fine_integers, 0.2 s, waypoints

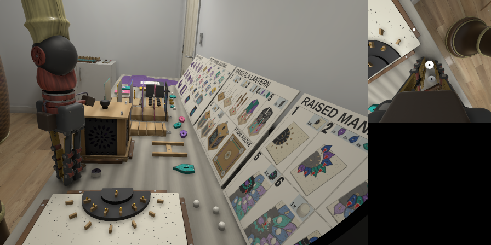R 505 -58 23, 0 0 -100, -99 16 0, 23. Base. Camera 868 -489 359, -18 92 -34, 97 22 9
50524,-5814,2286,-20310,23960,93,2312,0,0,0

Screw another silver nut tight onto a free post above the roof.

50570,-5794,2255,-20364,24010,132,1408,-13,21,1
